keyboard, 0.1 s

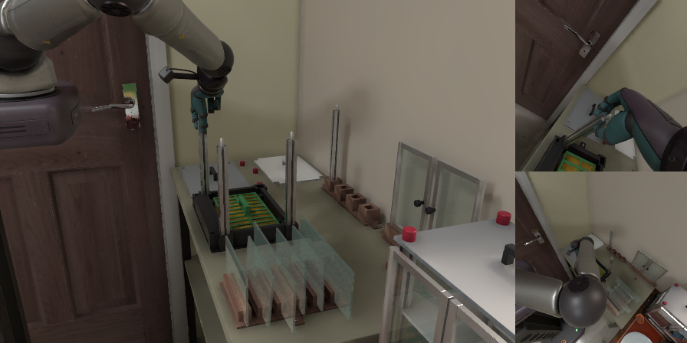R -144 285 1083, -4 98 18, -29 -19 94, 15, tips 12 32 124, 24 62 125, 7 62 125, -10 42 58, -22 41 53. Base. Camera 506, 0 35 94, 100 1 0

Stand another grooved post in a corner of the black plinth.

> f7 x15
